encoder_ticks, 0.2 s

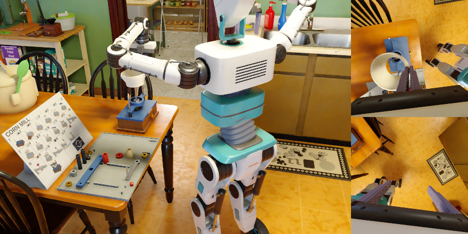R joints -9 128 32 100 -49 100 -152, 364 -356 1215, 0 0 -100, 0 -100 0, 128. L joints 104 45 -87 94 101 -103 5, 475 230 1081, -1 0 -100, -72 -69 1, 6. Torso joints 391. Base. Camera -1022 916 1732, 76 -43 -49, -51 -86 -3
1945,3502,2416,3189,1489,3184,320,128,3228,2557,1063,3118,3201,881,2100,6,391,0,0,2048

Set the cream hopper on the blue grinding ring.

1945,3501,2416,3190,1489,3184,320,128,3177,2538,1041,3106,3153,941,2092,0,392,0,0,2048
